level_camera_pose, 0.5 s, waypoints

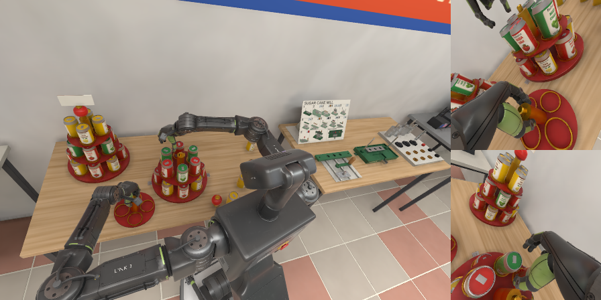R -149 739 701, 0 100 0, -75 0 66, 63, tips 15 7 125, 24 86 125, 6 86 125, -10 41 65, -22 39 60. L -267 888 482, 0 100 -1, -16 -1 -99, 28, tips 15 -23 124, 24 -66 125, 6 -66 125, -10 -43 56, -22 -42 51. Base. Camera 972, 12 71 69, 99 -17 0
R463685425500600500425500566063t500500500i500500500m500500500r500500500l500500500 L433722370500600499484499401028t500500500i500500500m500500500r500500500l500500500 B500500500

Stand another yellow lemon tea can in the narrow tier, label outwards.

R487682439500600499448501586064m500501500l500500499 L436703374500600499484499401013t502472491i498513496m499514494
